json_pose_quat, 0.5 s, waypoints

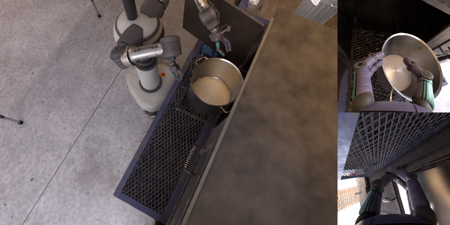R 272 -63 151, 66 -38 -65, 65 73 23, 0, tips 0 6 92, 8 -3 94, -8 -3 94. L 437 38 405, 78 -38 -49, -27 -92 28, 31, tips 0 22 96, 8 -21 97, -8 -21 97. Camera 439 -521 1158, -13 24 -96, 89 45 -1
{"right": {"position": [0.272, -0.063, 0.151], "rotation": [0.418, 0.365, 0.830, -0.046], "gripper": 0.000, "thumb": [0.000, 0.006, 0.092], "index": [0.008, -0.003, 0.094], "middle": [-0.008, -0.003, 0.094]}, "left": {"position": [0.437, 0.038, 0.405], "rotation": [0.192, 0.862, -0.051, 0.466], "gripper": 0.031, "thumb": [0.000, 0.022, 0.096], "index": [0.008, -0.021, 0.097], "middle": [-0.008, -0.021, 0.097]}}

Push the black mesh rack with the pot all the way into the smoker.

{"right": {"position": [0.324, -0.062, 0.151], "rotation": [0.440, 0.304, 0.844, -0.028], "thumb": [0.000, -0.003, 0.096], "index": [0.008, 0.001, 0.096], "middle": [-0.008, 0.001, 0.096]}, "left": {"position": [0.437, 0.039, 0.405]}}
